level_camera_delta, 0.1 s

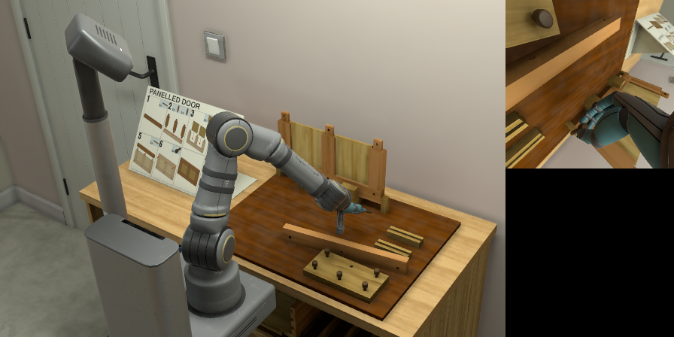R 210 1162 1581, 79 52 31, -53 34 78, 6, tips 12 27 104, 20 46 105, 5 46 105. Base. Camera 1269, -3 54 84, 100 6 0

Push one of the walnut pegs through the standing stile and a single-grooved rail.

R504509517500483484494t501513496i498493497m500493497 B500500500
